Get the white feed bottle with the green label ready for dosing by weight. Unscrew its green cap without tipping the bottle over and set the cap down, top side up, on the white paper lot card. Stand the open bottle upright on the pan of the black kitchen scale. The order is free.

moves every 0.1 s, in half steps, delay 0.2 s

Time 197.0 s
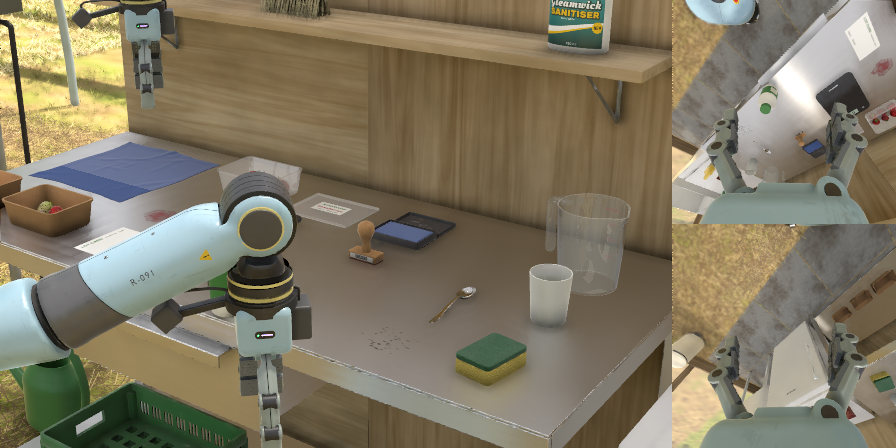C522 R481649479499600500485500599104e407617468 L425611655499600500485500599105e359509655

hold
R499498503503500501500 L499500498499500498500
R499498509507500501500 L501502497498502494500
R505498526515504500500 L504506494497504488500
R514496548526510500500 L508512492497506482500
R521494576538518503500 L512520493496508476500
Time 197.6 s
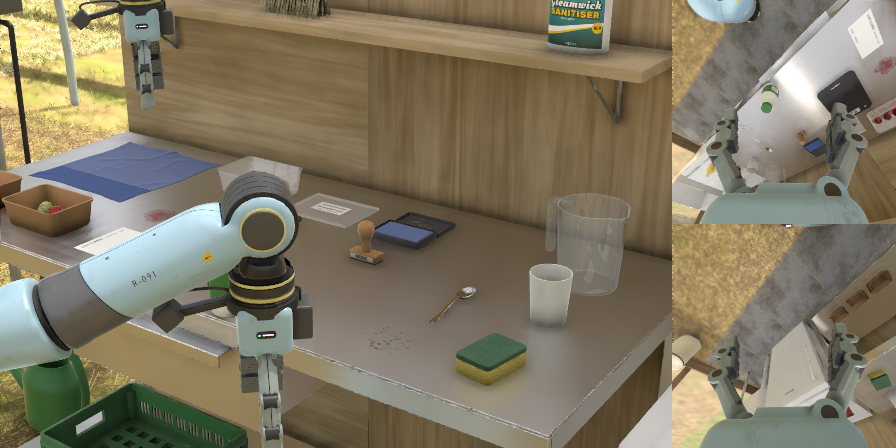C522 R482649480499600503485497599104e408617467 L426612655502600499486501599105e358510656

R529492599551528507500 L519526490497512471500
R532488617560536514500 L525530487497512467500
R532484623563544521500 L528532484499510466500
R530480622564550529500 L528534484501508467500
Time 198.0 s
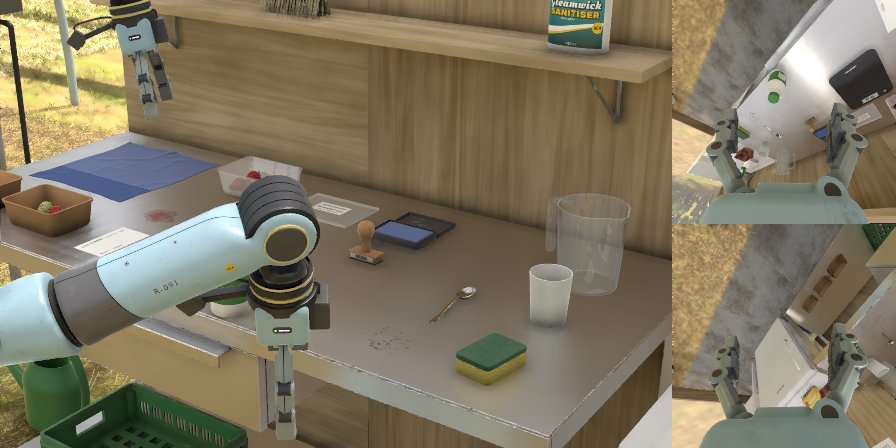C522 R487648498499595533501467595104e411615467 L429616653520598495494506600105e348521662

R530476622566554537500 L530532483502508469500
R528474618567554546500 L530532483503504471500e464608498
R527474615566556553500 L530532483505502472500e468618490
R526476608562556561500 L530532483506500474500
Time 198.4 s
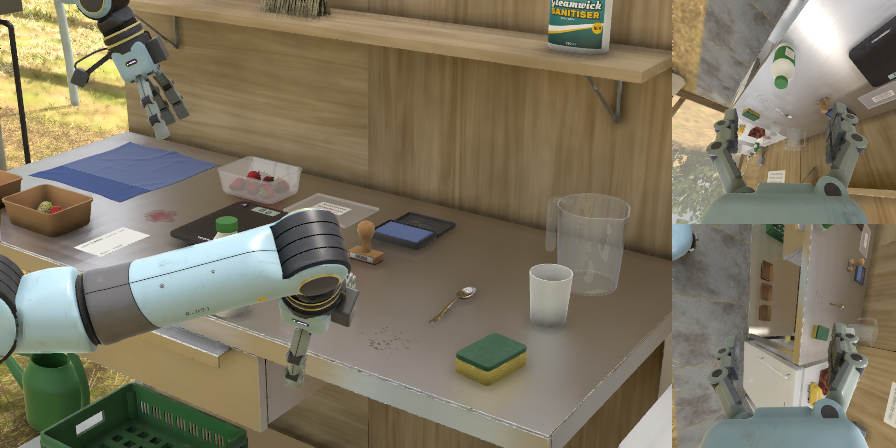C522 R494644523499570572543436563104e416611469 L435624649541591493502507600105e337544666

R525474605560554566500 L528530484507498475500
R523476597555550570500 L524528485506496478500
R523478590552546571500 L519522490506494482500
R522480578547540565500 L512514493504496490500
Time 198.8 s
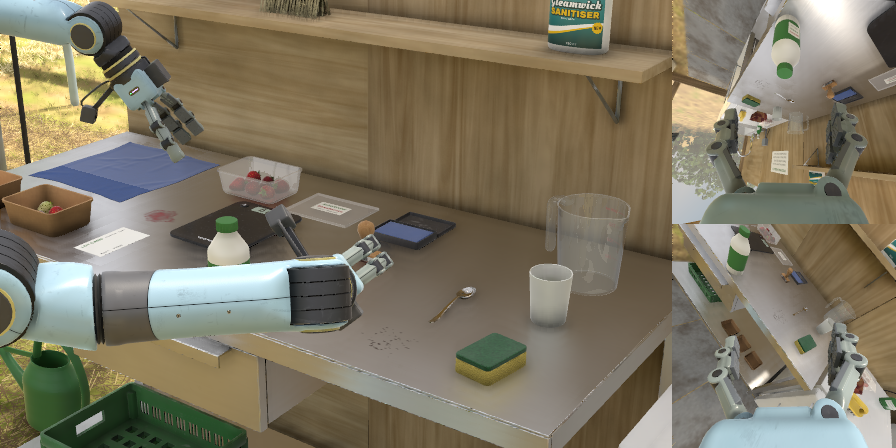C522 R500639546509534594585448510104e417608475 L441630646557582497502503600105e331569662

R516486565539532555500 L507506495502498495500
R512490545525522539500
R506494526514514522500
R504498509507508510500
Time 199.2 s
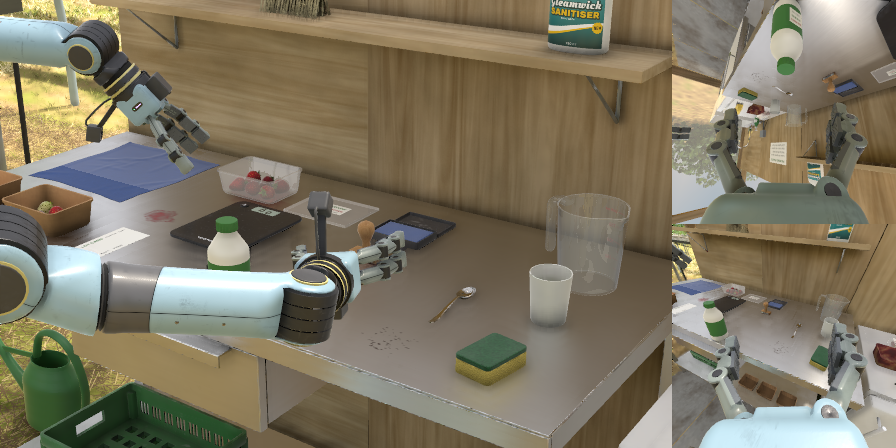C522 R504636561524511596597492476104e418605483 L443633644563578500500500600105e329581657

R499500503 L499500498
R500498500
hold
hold
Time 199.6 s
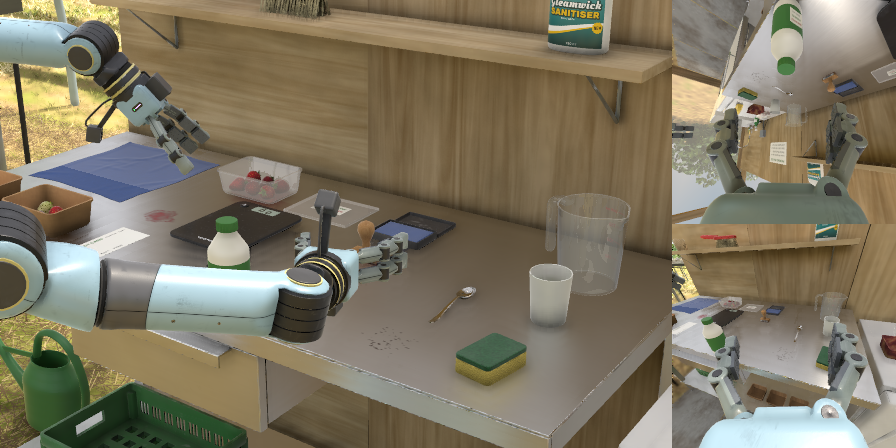C522 R505635564528509595596500472104e417605485 L443633644563578500500500600105e329581657

R500504500e500506500 L500504500
R500516500e500518500 L500516500e500518500
R500534500e500534500 L500534500e500534500
R500546500e502542499 L500546500e499548498
R500556500e506540500 L500554500e498558494
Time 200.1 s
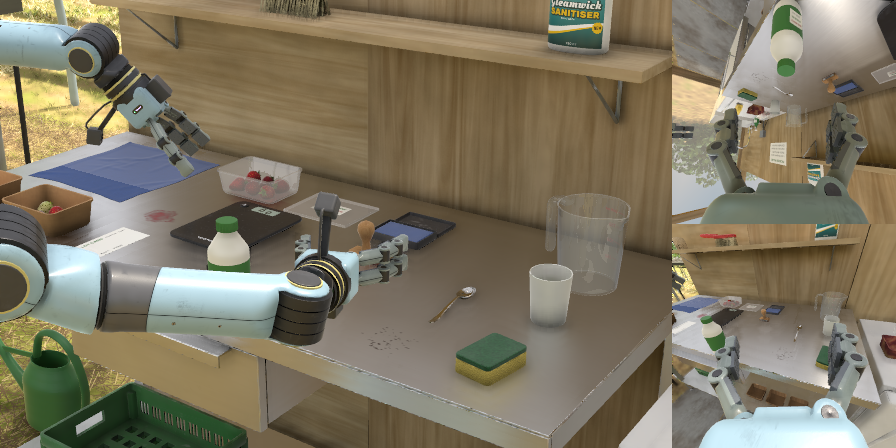C522 R505637564528509595596500472104e417606485 L443635644563578500500500600104e329583657

R499552498e506538500 L500552500e498554494
R499544498e502542499 L497544499e499544498
R497538499e498544501 L497538499e501538502
R498534501e496544502 L499534498e502534504
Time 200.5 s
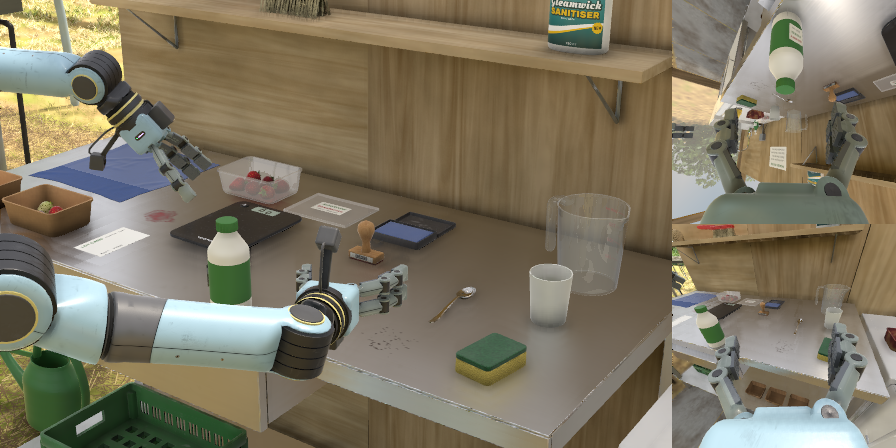C522 R505648564528509596596500472104e418615485 L443646645563578500500500600105e329594656

R500524500e492548501 L500524500e502520510
R500510500
hold
hold
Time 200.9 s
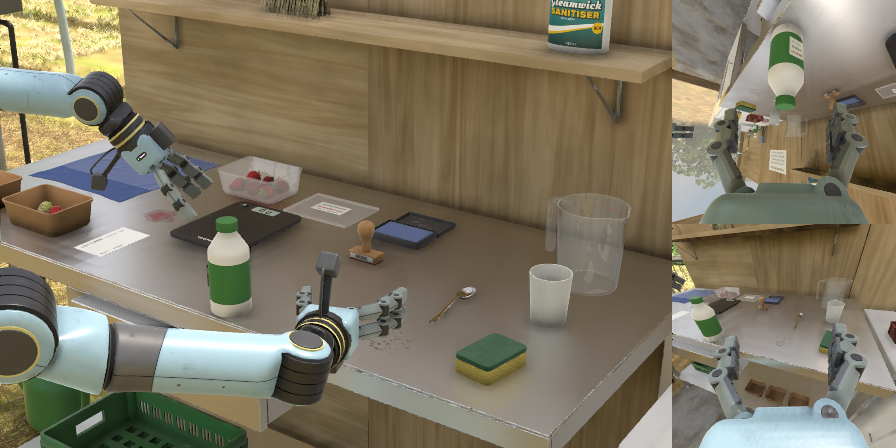C522 R505655564528509595596500472104e417624485 L443653645563578500500500600105e329601657

hold
hold
L500504500
L502508499
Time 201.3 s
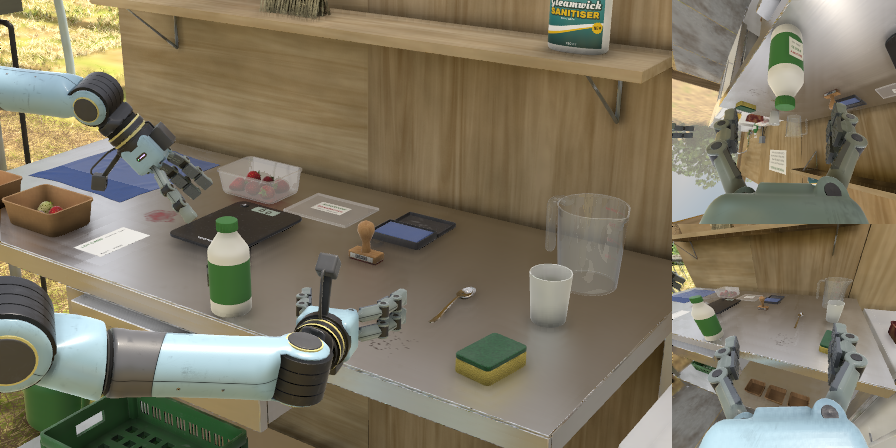C522 R505655564528509596596500472104e417625485 L443653645563578500500500600104e329600657

L509516501
L516528502
L522544501500498500500
L527554502
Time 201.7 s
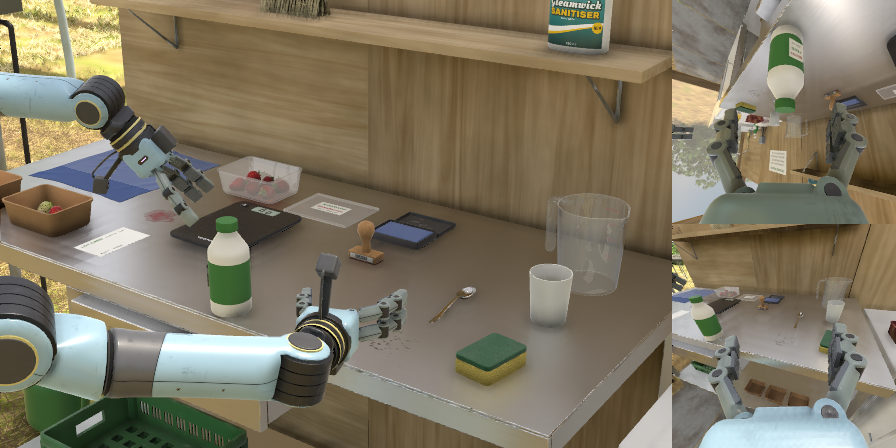C522 R505655564528509595596500472104e417625485 L444655645563578500500500600104e329605655

L530560500
L530562500502500499482
L529558501
L526550500
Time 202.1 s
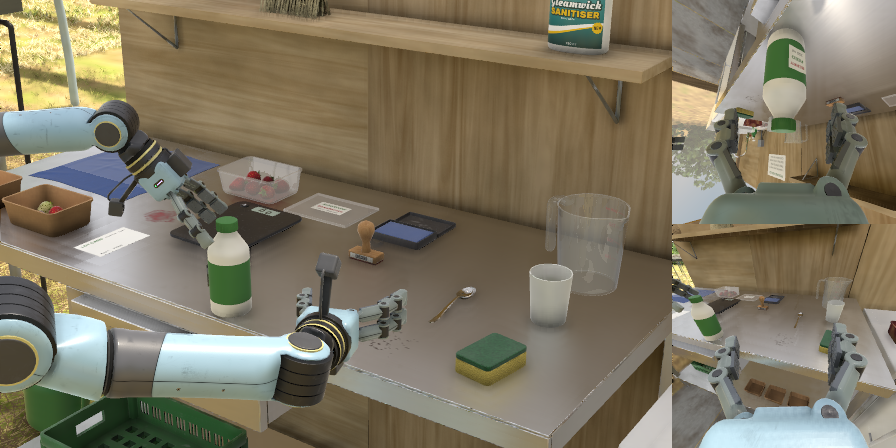C522 R505655564528509595596500471104e417625485 L449666645563578500499501600105e334623644

L518536501
L511522500
L504510500
hold
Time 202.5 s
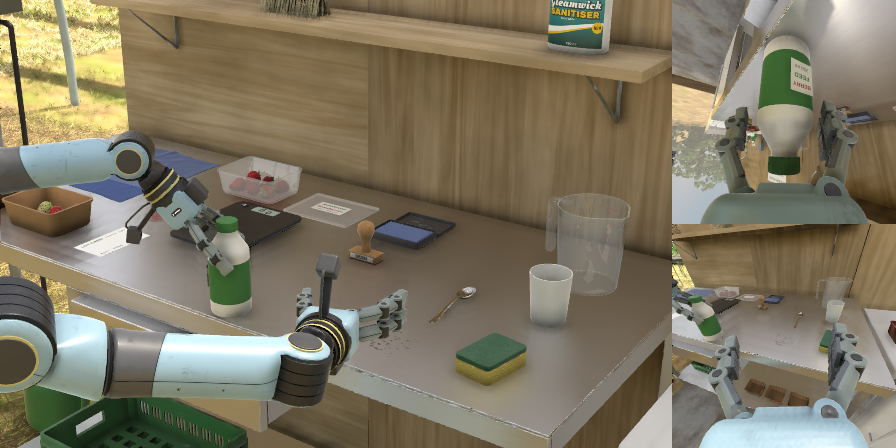C522 R505655564528509595596500471104e417625485 L455677645563578500500500600087e340633634

hold
L499498498500498500472
hold
L500500500
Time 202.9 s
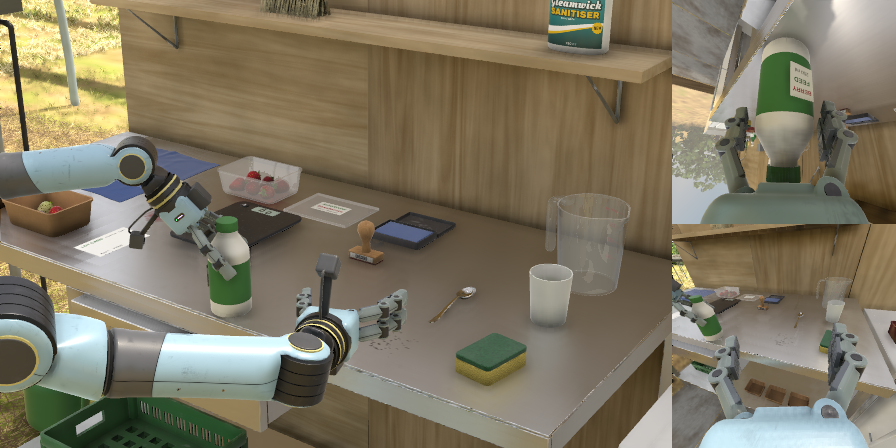C522 R505655564528509595596500472104e417625485 L455678645563578500500500600087e341634633

hold
hold
hold
hold
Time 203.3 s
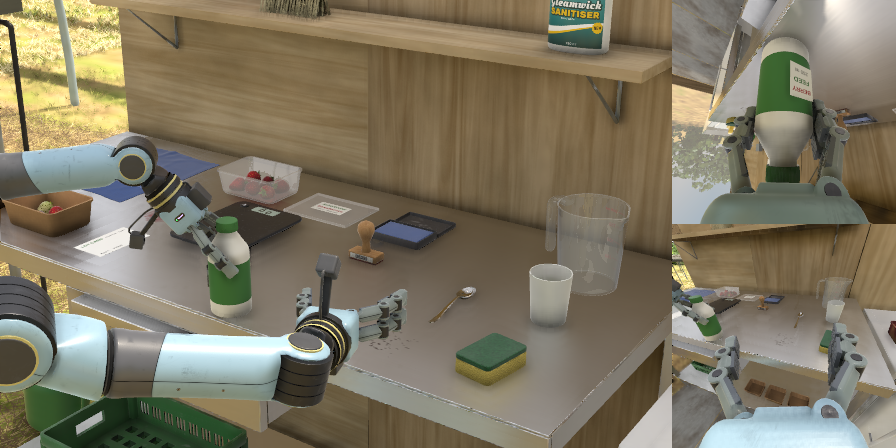C522 R505655564528509595596500472104e417625485 L456678645563578501499500600066e341634633

hold
L498488501
L499474498
L499450498
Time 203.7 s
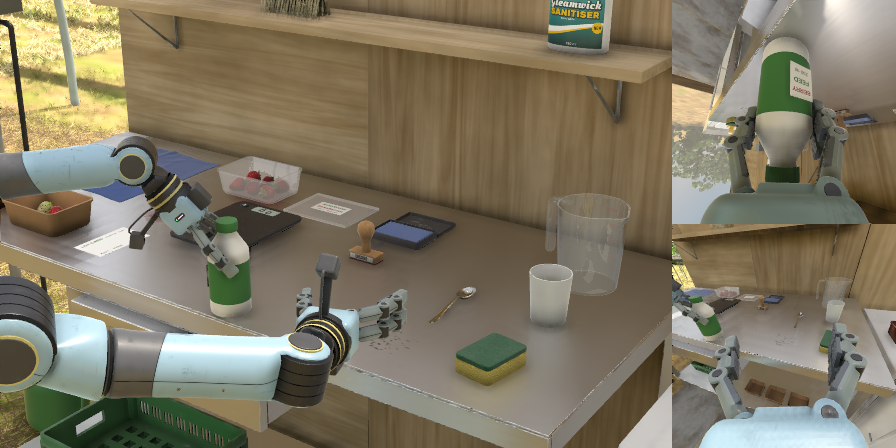C522 R505655564528509595596500472104e417625485 L456678645563578501499500600064e341634633

L499428498500502500500
L501406497500506500500
L506396493500508500500
L518398481500516500500
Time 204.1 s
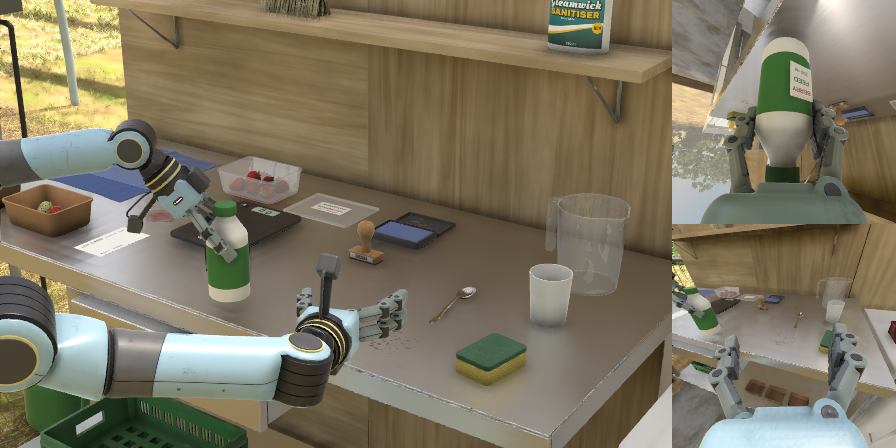C522 R505655564528509596596500472104e417625485 L455669645563578501499500600064e341630637

L535408466500522500500
L558426447502526499500
L578444432502530499500
L591462423499530498500
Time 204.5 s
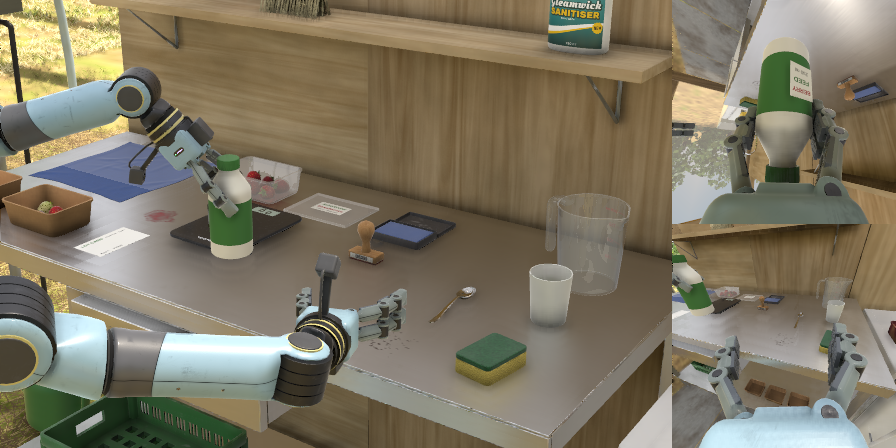C522 R505655564528509595596500472104e417625485 L459649641562578494510500600064e347623643

L597476416499530498500
L598488413502530499500
L595494412502530499500
L595496410500530500500
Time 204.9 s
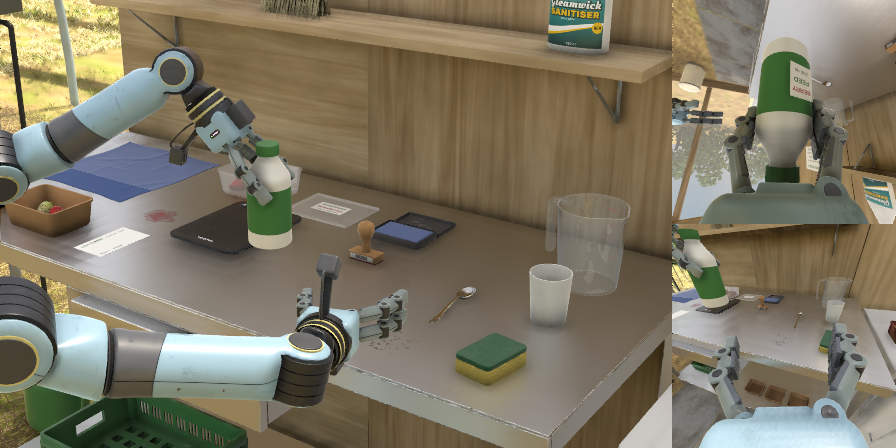C522 R505655564528509595596500471104e417625485 L477641625559578480531500595064e373631627

L592496409500530500500
L586496405501530497500
L577498398501528497500
L558498391500528500500
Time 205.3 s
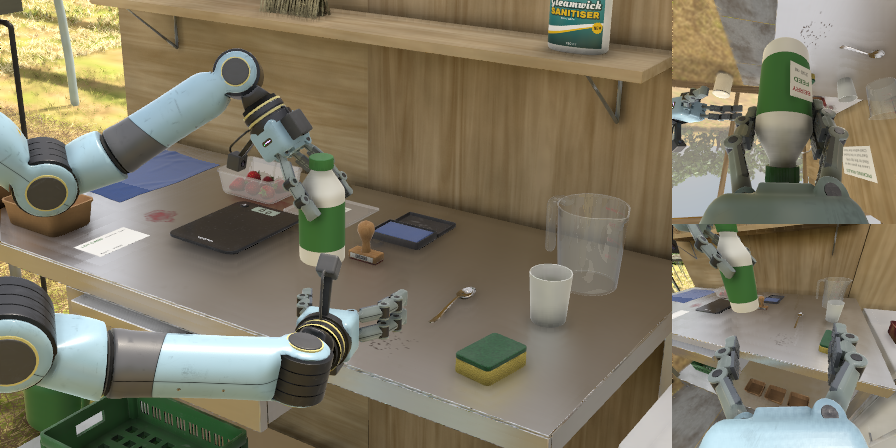C522 R505655564529509595596500471104e417625485 L497641606553578467552500585064e396626608

L539498386500528500500
L512498389502522499500
L491498397499516498500
L479500413499510498500
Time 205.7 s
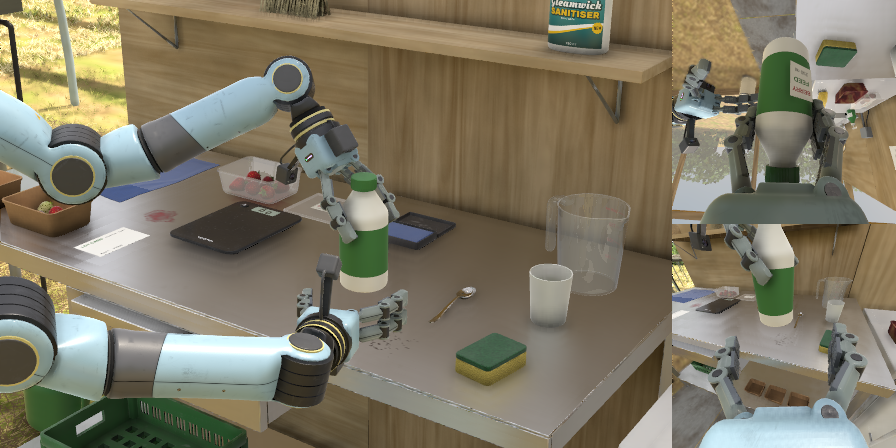C522 R505656564528509595596500471104e417625485 L510640582545578456570500572064e410617594

L480500432500506500500
L486500452
L490498465498502501500
L491498478
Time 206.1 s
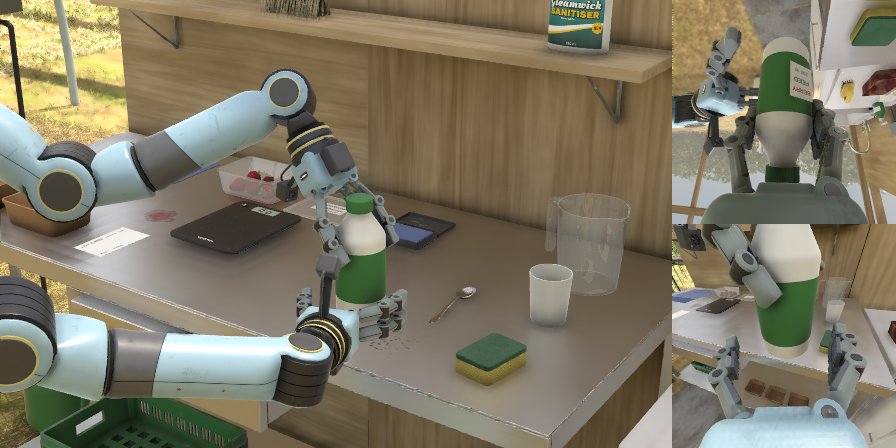C522 R505655564528509596596500472104e417625485 L507641564541578453576499565064e409620582

L494498485
L496498491
hold
hold
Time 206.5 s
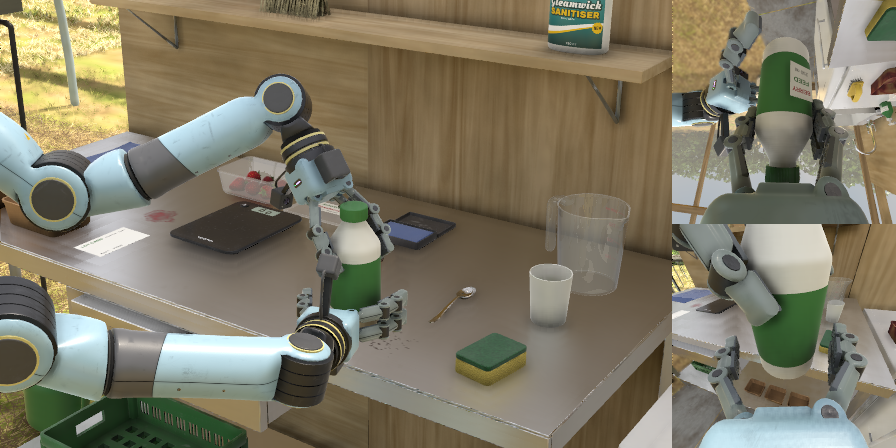C522 R505655564528509596596500472104e417625485 L506641558541578452576500565064e408621578

hold
hold
L498496501
hold
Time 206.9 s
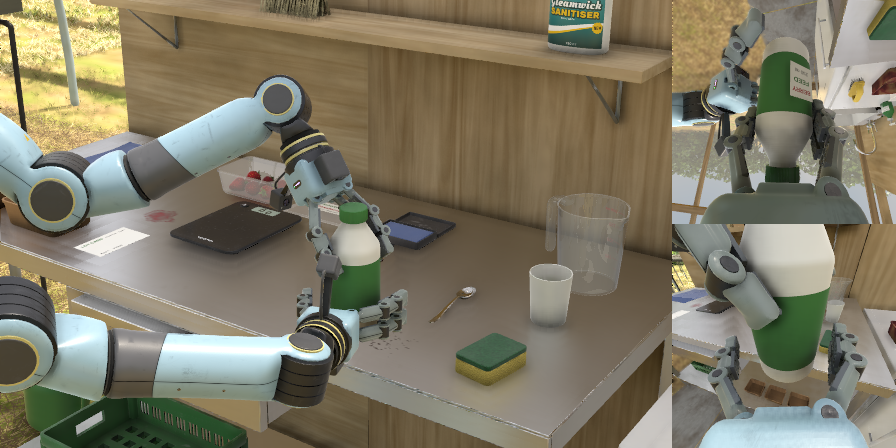C522 R505655564528509595596500472104e417625485 L506641557541578452576500565064e408621578

L498496501
hold
hold
R501492502500500500482
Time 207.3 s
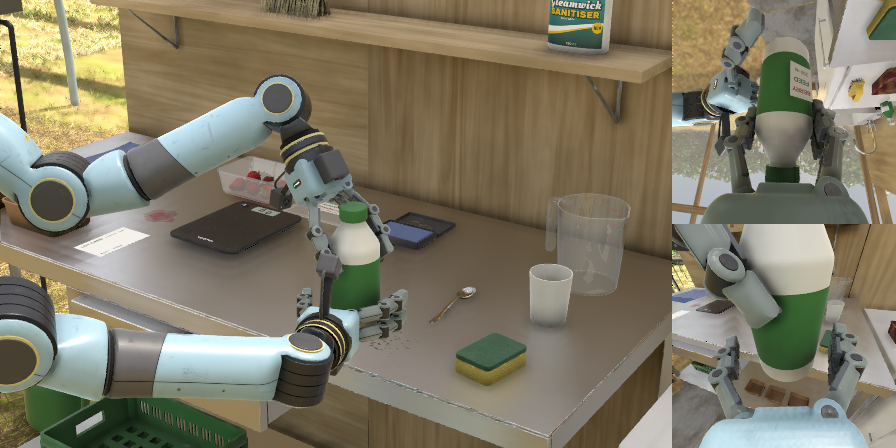C522 R505655564528509595596500472104e417625485 L506641558541578452576500565064e408621578

R503488503500500500460
R503490503500500500460
R501496502500500500462
hold
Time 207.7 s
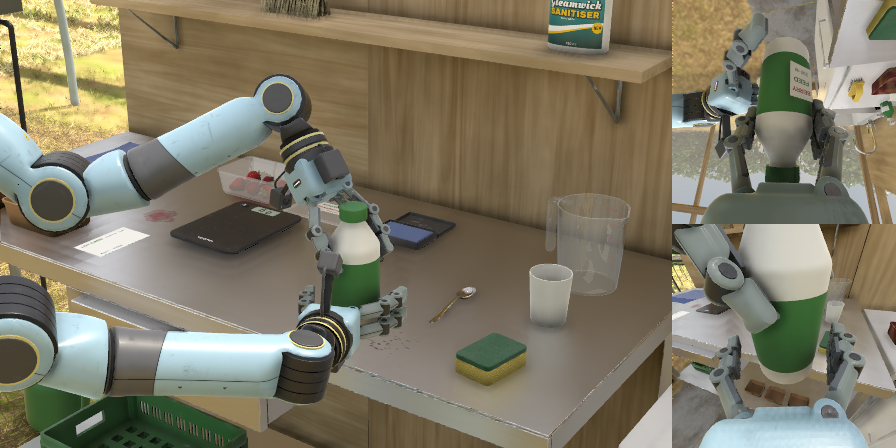C522 R505654564528509595596500472096e417625485 L506640558541578452576500565064e408621578

hold
hold
L498498501500500500515
hold
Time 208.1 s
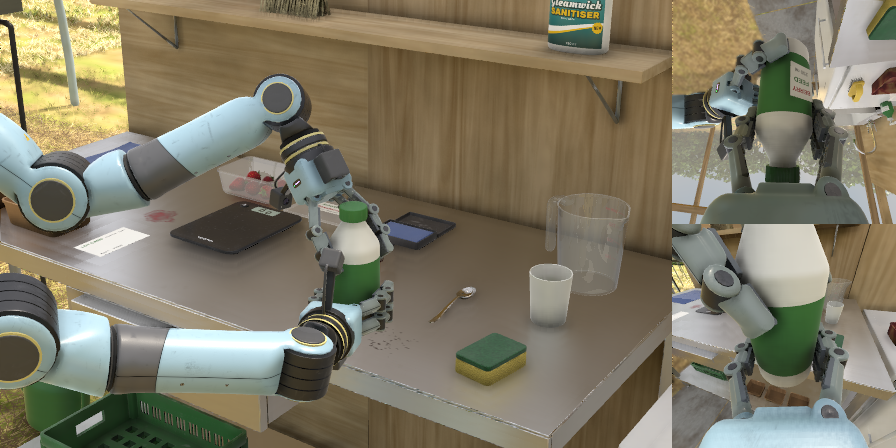C522 R506654564528509595596500471065e418624485 L505640558541578452576500565064e408621578

R497498497
hold
L497500499500500500512
L497498499503500501500
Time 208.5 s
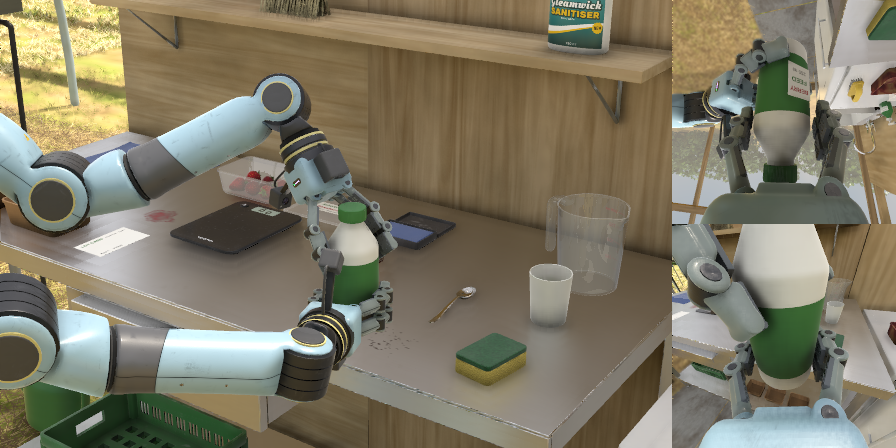C522 R506654564528509595596500472062e417625485 L506640558541578452576500565081e408621578

L497494499504500505500
L498484501510500509500
L496476502517502515500
L496464502528512521500
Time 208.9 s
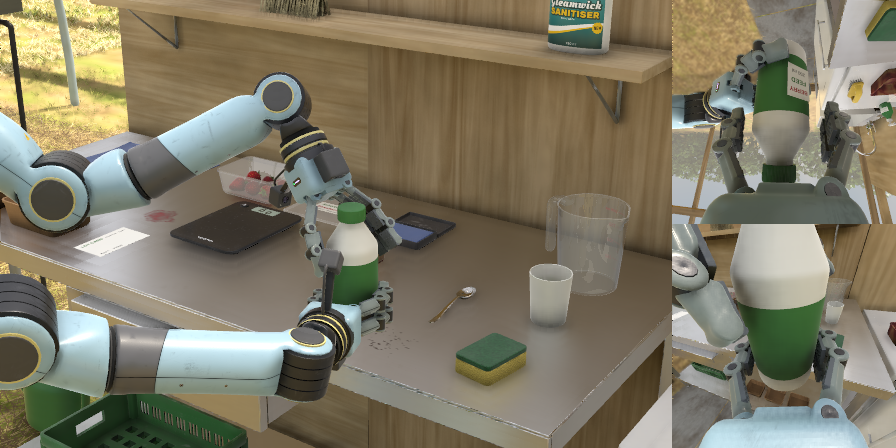C522 R506654564528509595596500472061e417625485 L505640558540579454576500565093e408620578

L496456500535526526500
L494450502541546526500
L493452503545566524500
L493458505546582516500
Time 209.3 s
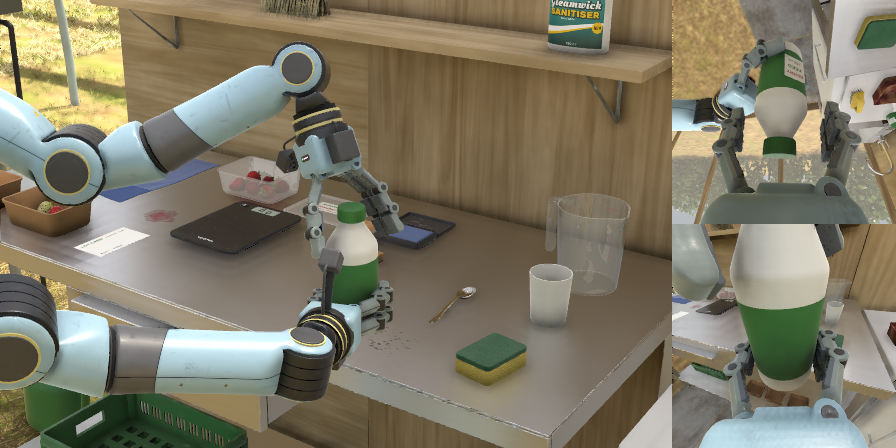C522 R506654564528509595596500471061e417625485 L505633558525591466582499557093e417608575

L493466503542592508500
L494478502533596501500
L498488501521596498500
L499496503510596498500
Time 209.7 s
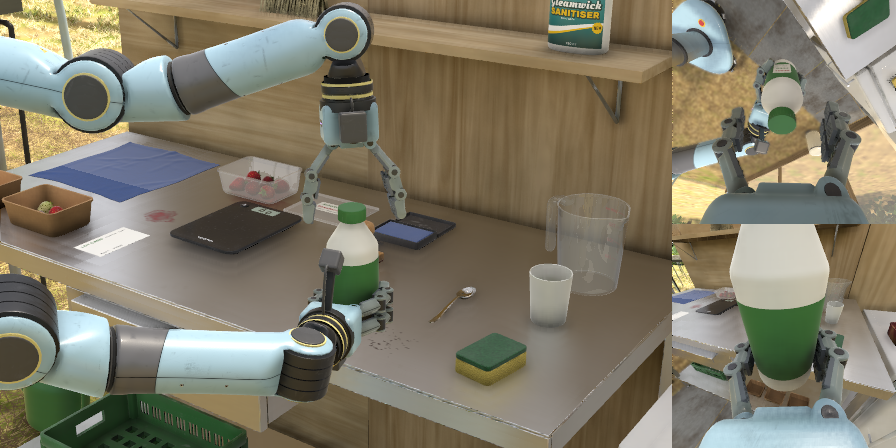C522 R506654564528509595596500472061e417625485 L504625559501600491600499504093e426583570

L499500503504598498477
L498500501502596499500
L497500499502590499463
L499498498502576499500
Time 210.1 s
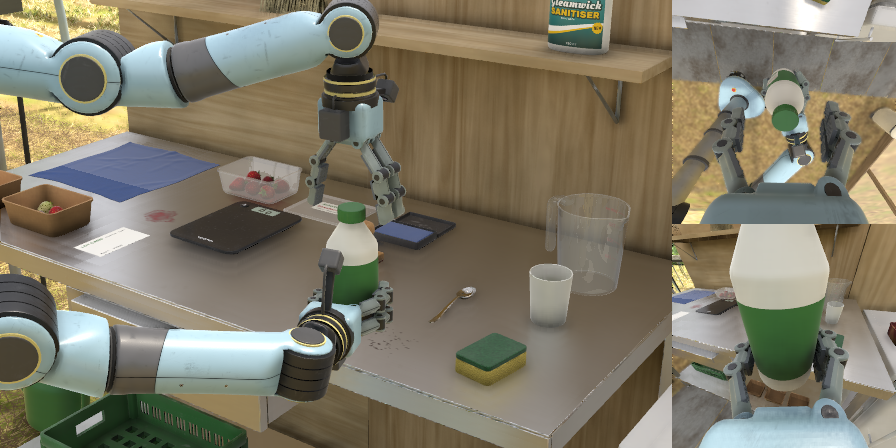C522 R506654564528509595596500472061e417625485 L504623560500600499578500437091e426579568

L499498498502560499500
L500498500500536500500
L498500501500518500500
hold
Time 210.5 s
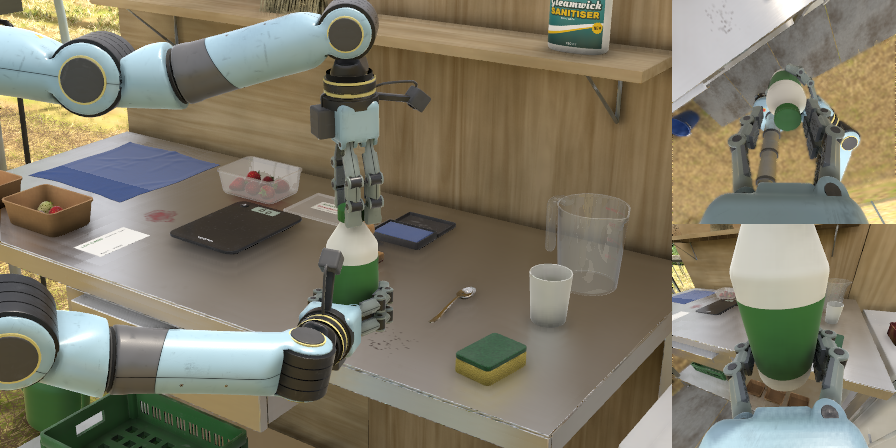C522 R506654564528509595596500472061e417625485 L504623559500600500532500405054e426579568

hold
L497498499500500500500
hold
hold
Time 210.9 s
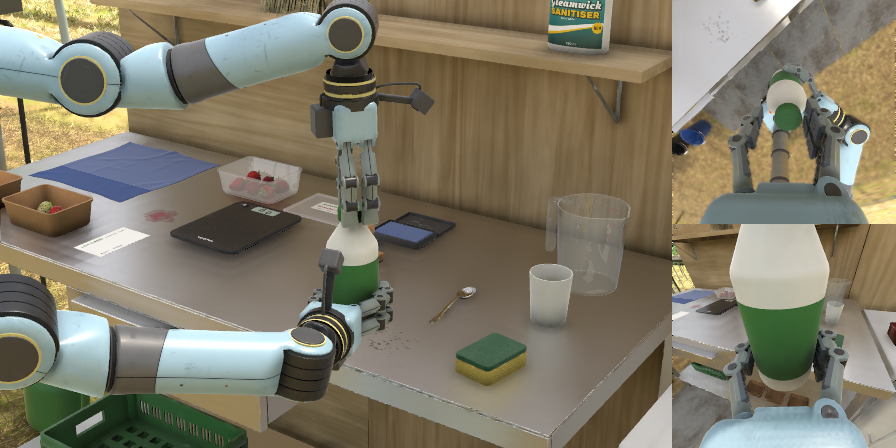C522 R506654564528509595596500472061e417625485 L504624560500600500524500403054e426579568

hold
hold
R497496499
hold
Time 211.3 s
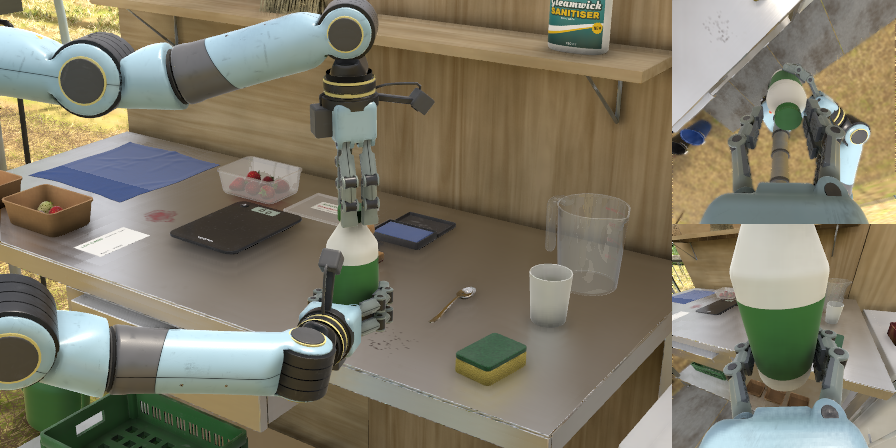C522 R506654564528509595596500472061e417625485 L504623559500600500524500403054e426579568

hold
R498498501
hold
L499498498500500500492
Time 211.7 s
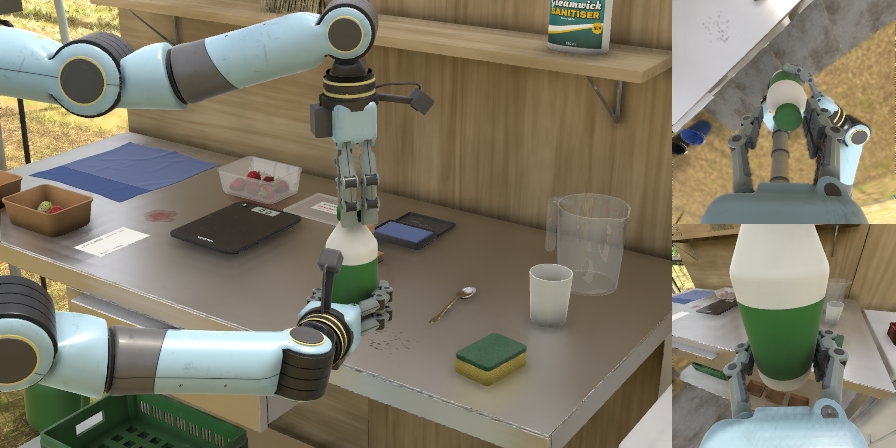C522 R506654564528509595596500472061e417625485 L504623559500600500524500403054e426579568

L499496492
L498496490500500500468
hold
hold
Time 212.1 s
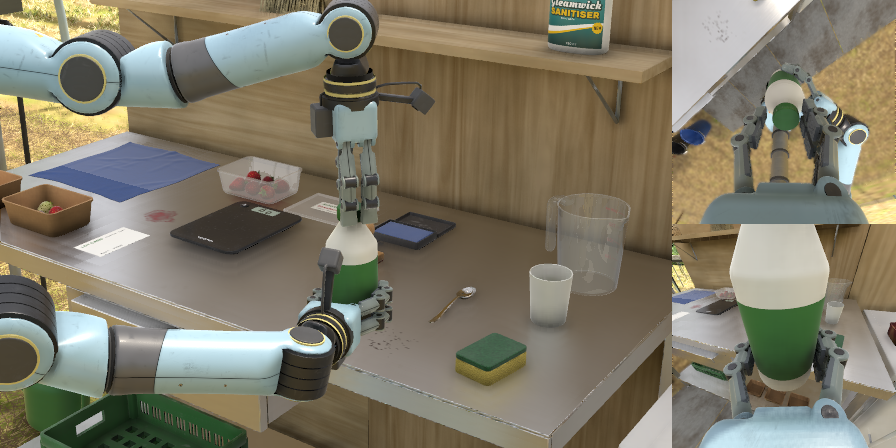C522 R506654564528509595596500472061e417625485 L504623558500600500524500403045e426579568

hold
hold
hold
L498498501500486500500
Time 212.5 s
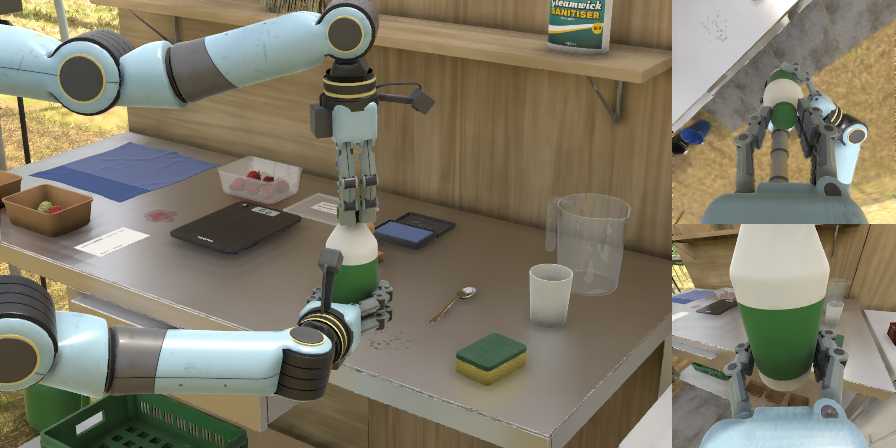C522 R506654564528509595596500471061e417625485 L504623558500600500524500403034e426578567

L498498501500460500500
L500498500499428498500
L500498500497400499500
L499498498498384501500
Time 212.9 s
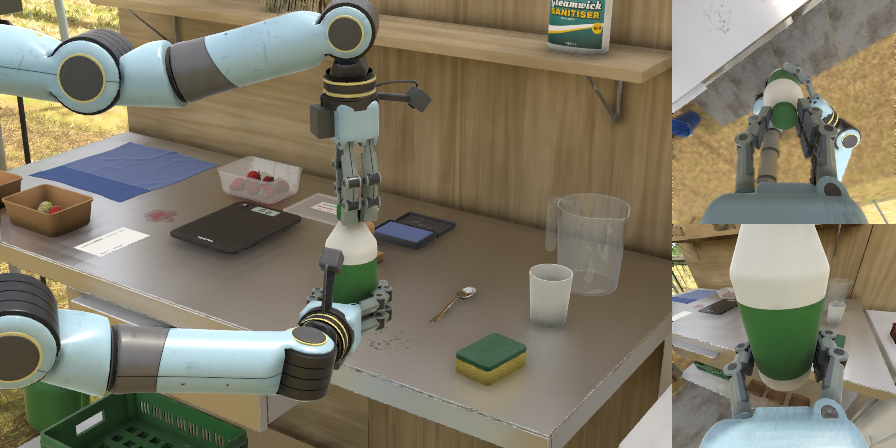C522 R505654564527509596596500473061e418624485 L504623558500600500541500409034e426578567

L497498499498380501500
L497498499497382499500
L499498498497382499500
L499496498497382499500
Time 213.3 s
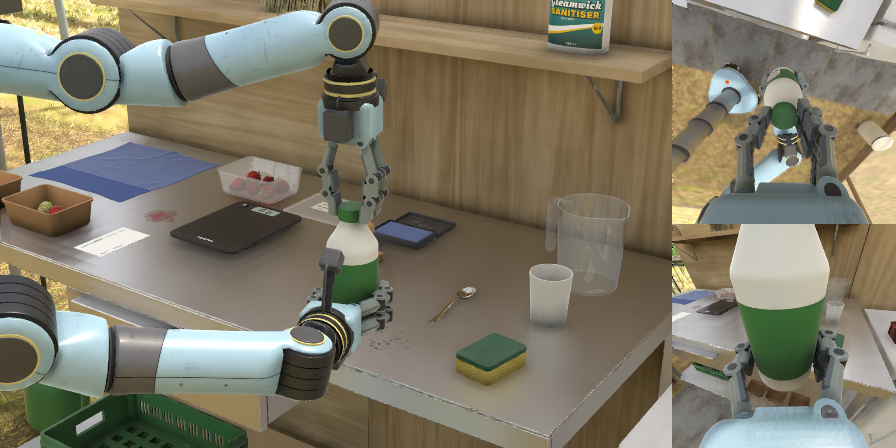C522 R506654564528509595596500472061e417625485 L504623558500600500595500469034e426578567

L499496498496382500500
L499496498496384500500
L499498498497384499500
L499496498497382499500
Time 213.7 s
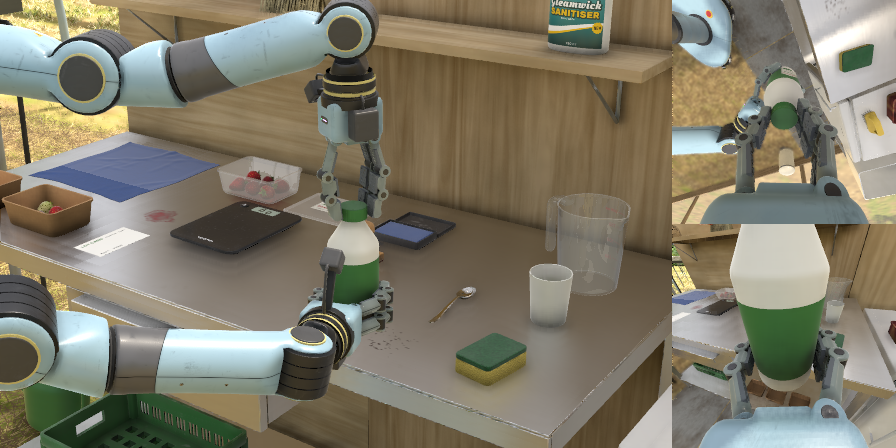C522 R506654564528509595596501472061e417625485 L504623558500600500586500551034e426578567

L499496498496382500500
L499496498495382498500
L499496498495382498500
L499498498495382498500
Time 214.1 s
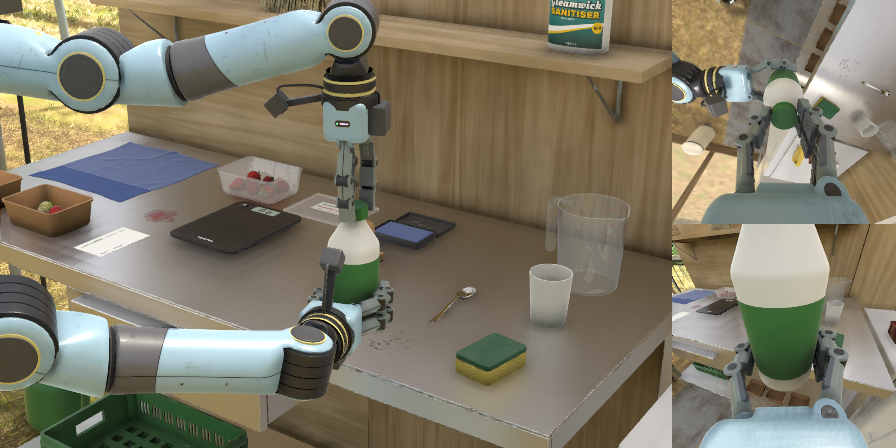C522 R506654564528510595596500472061e417625485 L504623558500600501518499598034e426578567

L501496497495382498500
L502496499495382498500
L502496499497382497500
L502496499497382497500
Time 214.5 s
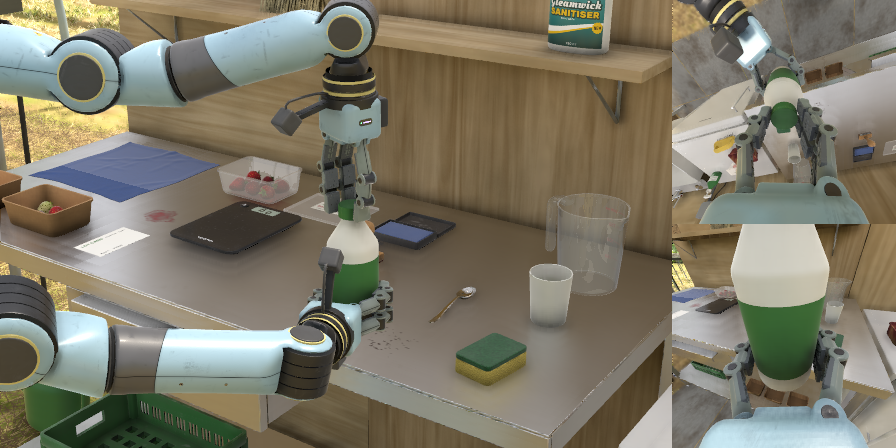C522 R506654564528510595596499472061e417625485 L504623558499600501437499577034e426578567

L502496499496382495500
L502498499496382495500
L502498499498382496500
L504498498498384496500
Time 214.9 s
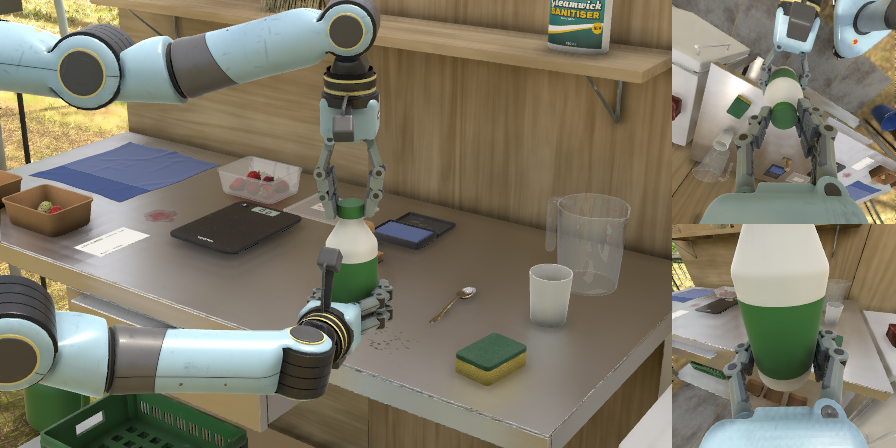C522 R506654564528509595596498472061e417625485 L503622558499600500400499503034e426577567

L502498499498384496500
L498500501499396498500
L498498501500418500500
L497494499500448500500
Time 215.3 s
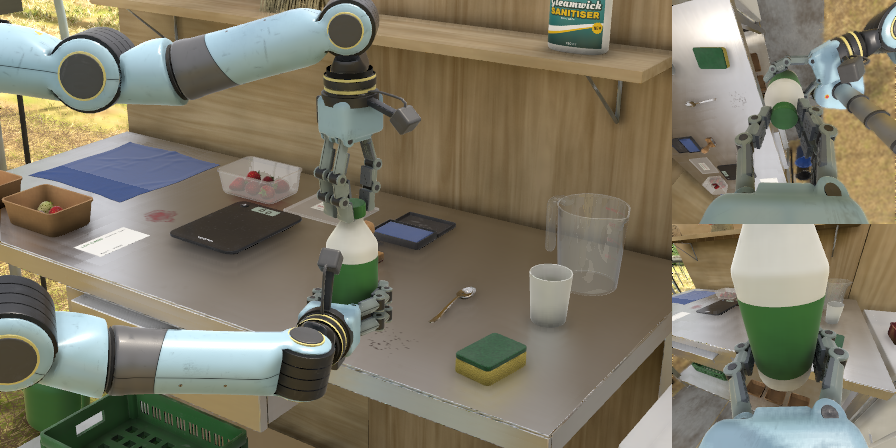C522 R505654564528509596596500472061e417625485 L504622558500600499432500427034e426578568

L497488499500476500500
L497488499
hold
hold
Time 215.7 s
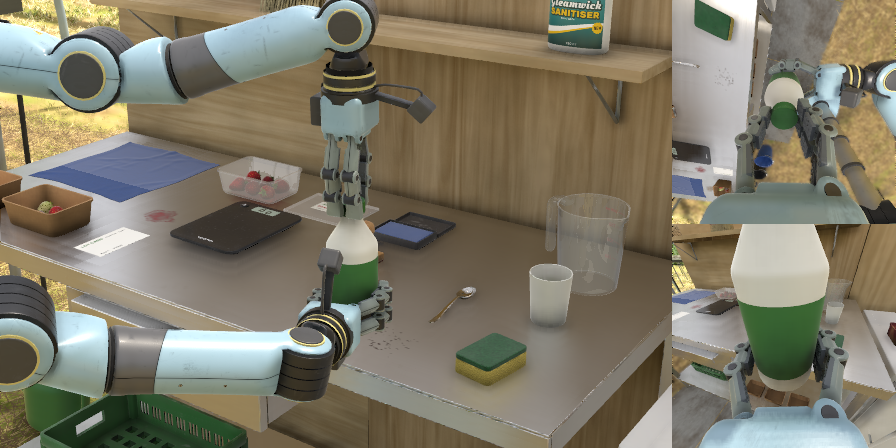C522 R505654564528509595596500472061e417625485 L504621558500600500458500409034e426578567

hold
L499486503
L499476509
L501478528499502498500
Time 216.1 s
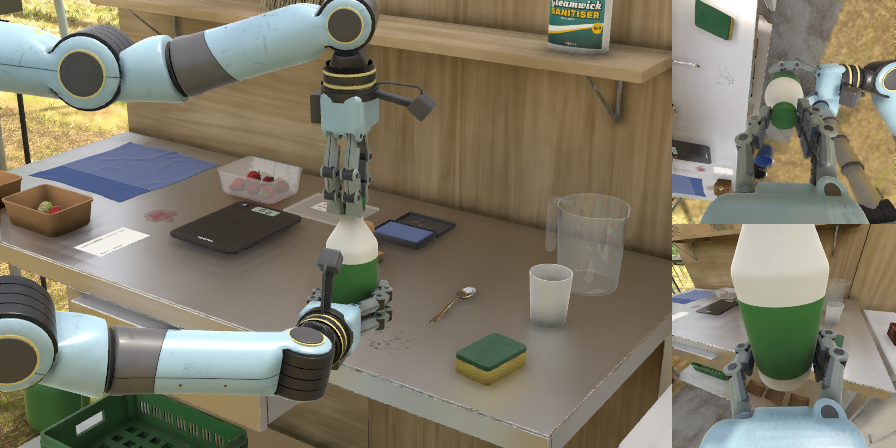C522 R505654564528509595596500472061e417625485 L504620558500600500458500409034e426577567

L504488550500502494500
L505498578498506486500
L500506598500508478500
L484518611504512472500
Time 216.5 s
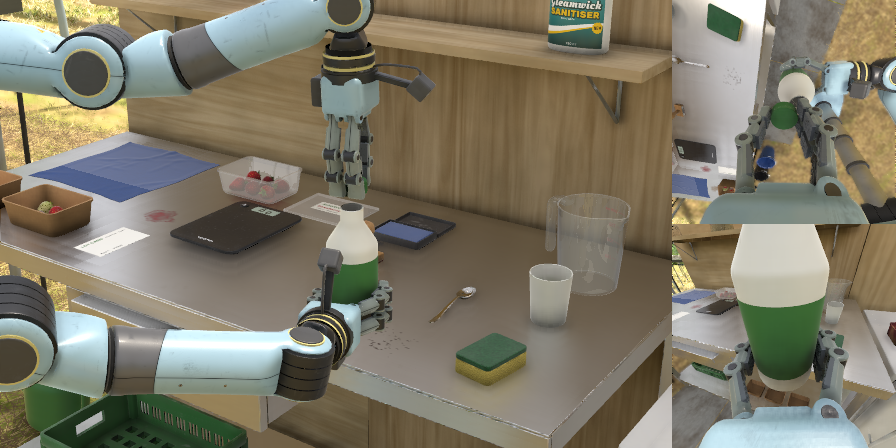C522 R506654564528509595596500472061e417625485 L505617566504600500457501410034e426577570

L465526617509514470500
L442530615514516470500
L429530610516516471500
L421532605520516474500
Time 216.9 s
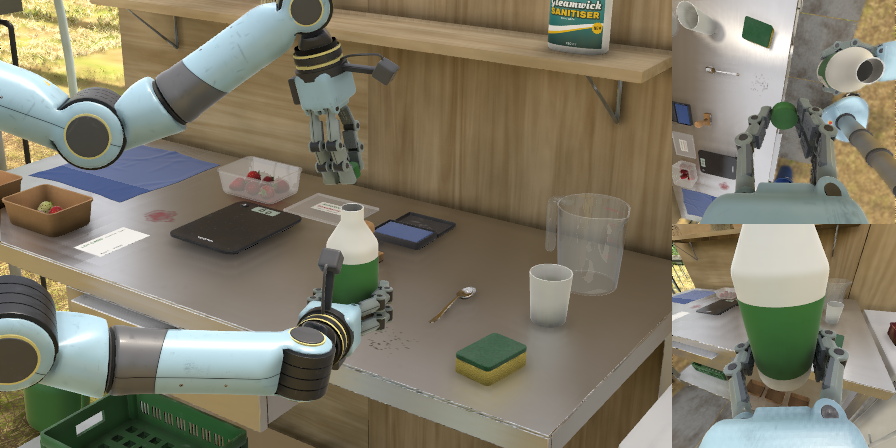C522 R506654564528509596596500472061e417625485 L501620589524597501450513414034e421600581

L415534601522516475500
L412534600524516479500
L409532599527514482500
L409532599529512488500
